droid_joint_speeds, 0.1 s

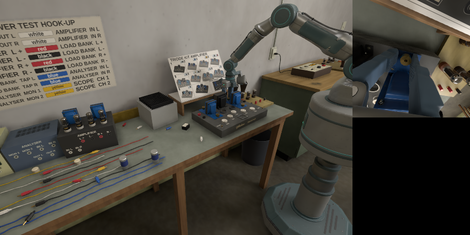R joints 0 54 87 -6 40 -158, 648 -11 54, -1 -6 -100, -29 -95 7, 32. Torso joints 253. Base. Camera 107 1128 589, 61 -63 -49, -74 -67 -7

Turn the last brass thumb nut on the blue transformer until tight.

[-0.01, 0.00, 0.00, -0.06, -0.02, -0.06, 0.87, 0.000, 0.000, 0.000, 0.00]
